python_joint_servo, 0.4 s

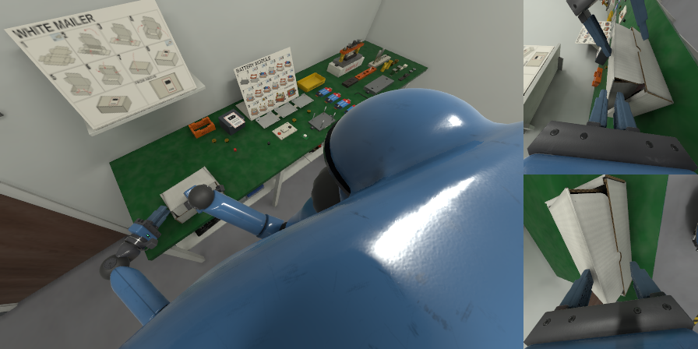R joints -32 0 117 -8 -87 -63, 476 -1 114, 50 15 -85, -86 -2 -51, 67. L joints 15 -3 96 75 -75 23, 516 117 114, 50 -83 -24, -36 5 -93, 16. Torso joints 671. Base. Camera 82 -43 800, 39 -32 -86, -63 -77 0
right.servo_j([-0.567, 0.002, 2.045, -0.140, -1.514, -1.095])
right.gripper.move(0.067)
left.servo_j([0.260, -0.058, 1.677, 1.304, -1.307, 0.400])
left.gripper.move(0.016)
torso.move(0.671)
base.move(0.000, 0.000, 0.000)

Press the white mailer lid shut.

right.servo_j([-0.578, -0.040, 1.990, -0.145, -1.425, -1.070])
right.gripper.move(0.066)
left.servo_j([0.334, -0.075, 1.748, 1.302, -1.394, 0.435])
